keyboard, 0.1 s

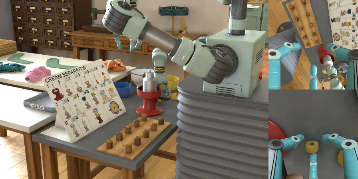R 134 654 1814, 0 100 0, 84 0 55, 47, tips 0 -32 147, 27 16 146, -27 16 147. L -19 293 1446, 0 100 0, -95 0 30, 67, tips 0 42 146, 36 -21 146, -36 -21 147. Base. Camera 675, 0 32 95, 100 0 0

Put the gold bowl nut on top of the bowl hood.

R> a2 r1 w1
